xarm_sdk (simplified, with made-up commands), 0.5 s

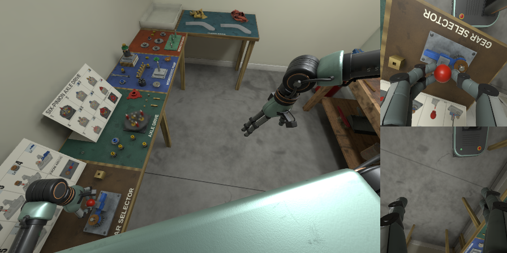R 367 -365 397, 0 0 -100, 0 100 0, 126, tips 0 -75 146, 12 74 147, -12 74 147. L 322 365 157, 0 1 -100, -100 4 0, 23, tips 0 20 145, 12 -20 146, -12 -20 146. Base. Camera 121 -18 884, 54 -14 -83, -25 -97 0
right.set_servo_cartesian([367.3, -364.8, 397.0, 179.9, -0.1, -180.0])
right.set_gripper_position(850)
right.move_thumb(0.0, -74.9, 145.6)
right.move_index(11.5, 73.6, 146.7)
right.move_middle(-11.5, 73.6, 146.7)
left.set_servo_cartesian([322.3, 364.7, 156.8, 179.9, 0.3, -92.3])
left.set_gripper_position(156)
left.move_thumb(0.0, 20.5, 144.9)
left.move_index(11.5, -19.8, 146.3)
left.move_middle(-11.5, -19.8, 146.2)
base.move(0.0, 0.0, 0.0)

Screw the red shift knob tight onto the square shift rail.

right.set_servo_cartesian([367.1, -364.6, 397.2, 179.9, -0.1, -179.9])
left.set_servo_cartesian([322.7, 366.8, 156.5, 180.0, 0.0, -157.8])
left.set_gripper_position(56)
left.move_thumb(0.0, 9.7, 141.1)
left.move_index(11.5, -12.1, 143.6)
left.move_middle(-11.5, -11.1, 143.4)
